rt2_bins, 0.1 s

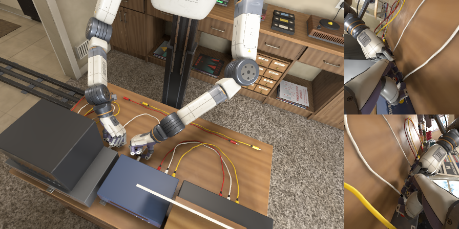R 595 -96 823, 52 -10 -85, 9 99 -6, 5, tips 16 32 107, 18 60 108, 7 44 66, -10 41 58, -22 41 53. L 607 28 825, 53 1 -85, 8 99 7, 6, tips 20 -32 107, 18 -61 108, 7 -44 64, -10 -42 57, -22 -41 52. Camera 916 187 1572, -60 -10 -79, -30 95 10

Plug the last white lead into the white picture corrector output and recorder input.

0 128 128 128 128 128 128 242 128 128 128 128 128 128 127 127 129 128 128 128 128 128 128 127 128 127 128 128 128 241 128 128 128 128 128 128 128 128 130 128 127 130 128 127 130
